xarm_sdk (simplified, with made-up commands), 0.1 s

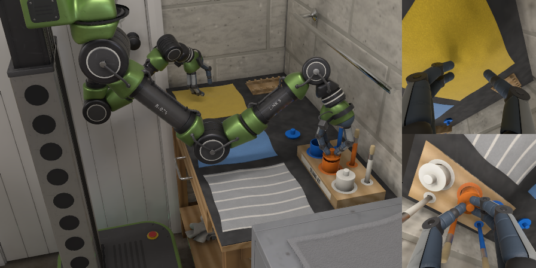R 659 -348 903, 0 0 -100, -64 77 0, 5, tips 0 -13 145, 12 10 147, -12 11 147. L 428 252 851, 34 0 -94, 72 64 26, 54, tips 0 36 146, 12 -35 146, -12 -35 146. Base. Camera 90 -1339 1649, 17 83 -53, 97 -22 -5
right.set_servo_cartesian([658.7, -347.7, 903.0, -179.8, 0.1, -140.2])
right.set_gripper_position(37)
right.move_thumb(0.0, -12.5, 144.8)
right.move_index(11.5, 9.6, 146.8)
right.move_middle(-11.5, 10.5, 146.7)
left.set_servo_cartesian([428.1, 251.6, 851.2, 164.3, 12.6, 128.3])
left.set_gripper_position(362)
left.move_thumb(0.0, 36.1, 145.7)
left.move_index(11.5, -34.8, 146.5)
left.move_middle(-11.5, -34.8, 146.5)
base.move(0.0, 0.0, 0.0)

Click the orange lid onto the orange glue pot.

right.set_servo_cartesian([659.6, -346.8, 900.5, -179.8, 0.1, -140.2])
right.set_gripper_position(0)
right.move_thumb(0.0, -6.8, 142.7)
right.move_index(11.5, 4.9, 145.2)
right.move_middle(-11.5, 5.4, 144.4)
left.set_servo_cartesian([428.2, 251.8, 851.2, 164.4, 12.6, 128.3])
left.move_thumb(0.0, 36.5, 144.9)
left.move_index(11.5, -35.2, 146.3)
left.move_middle(-11.5, -35.2, 146.3)
